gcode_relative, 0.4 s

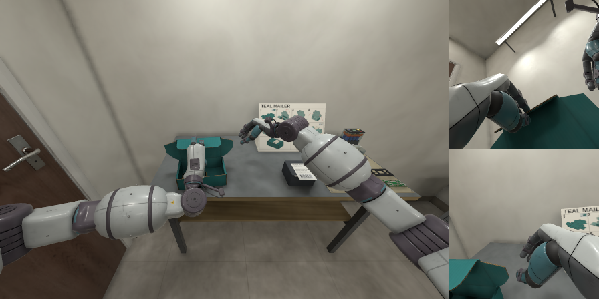R 889 -94 183, 16 66 -73, 98 -2 20, 27, tips 22 34 153, 30 82 155, 6 82 155. L 791 112 197, 97 13 -23, -22 -2 -97, 3, tips 22 -46 153, 30 -69 155, 6 -69 154. Base. Head 0 34. Camera 238 0 559, 83 0 -56, 0 -100 0

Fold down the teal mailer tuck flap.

T1 G91 G1 X0.0 Y0.0 Z0.0 A0.0 B0.0 C0.0 S27.5
T2 G91 G1 X-41.4 Y3.0 Z25.2 A-3.0 B12.0 C-0.6 S7.3
T2 M100 (thumb) -0.1 3.6 0.2
T2 M100 (index) 0.1 -4.2 -0.5
T2 M100 (middle) -0.1 -4.4 0.3
